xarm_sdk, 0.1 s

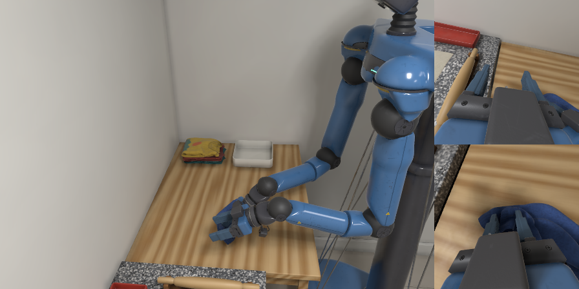R 552 107 23, 66 26 -71, 37 -93 0, 38. L 571 257 156, 91 0 -42, 0 -100 0, 71. Base. Camera 422 1095 937, 13 -87 -48, -99 -13 -5
right.set_servo_cartesian([551.8, 107.4, 23.1, 179.9, -45.2, 22.0])
right.set_gripper_position(343)
left.set_servo_cartesian([571.1, 257.3, 156.1, 179.4, -65.3, 0.6])
left.set_gripper_position(638)
base.move(0.0, 0.0, 0.0)

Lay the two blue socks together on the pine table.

right.set_servo_cartesian([549.9, 112.3, 22.9, 179.9, -45.1, 22.5])
right.set_gripper_position(435)
left.set_servo_cartesian([571.2, 257.3, 156.0, 179.4, -65.3, 0.6])
base.move(-0.1, 0.2, 0.0)
